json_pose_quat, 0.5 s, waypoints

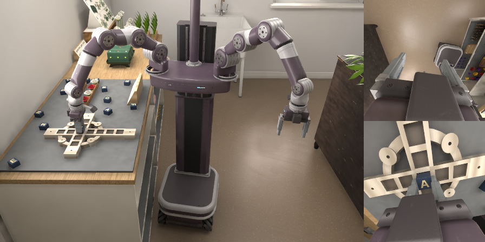R 407 -505 66, -6 -9 -99, -98 -17 8, 35. L 398 503 160, 0 0 -100, 0 -100 0, 94. Base. Camera 1552 224 932, -82 -15 -55, -18 98 0
{"right": {"position": [0.407, -0.505, 0.066], "rotation": [0.053, 0.766, -0.641, 0.004], "gripper": 0.035}, "left": {"position": [0.398, 0.503, 0.160], "rotation": [0.000, 1.000, 0.000, -0.001], "gripper": 0.094}, "base": [0.000, 0.000, 0.000]}

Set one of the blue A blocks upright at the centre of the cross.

{"right": {"position": [0.404, -0.507, 0.056], "rotation": [-0.002, 0.767, -0.641, -0.002], "gripper": 0.000}, "left": {"position": [0.398, 0.502, 0.160]}}
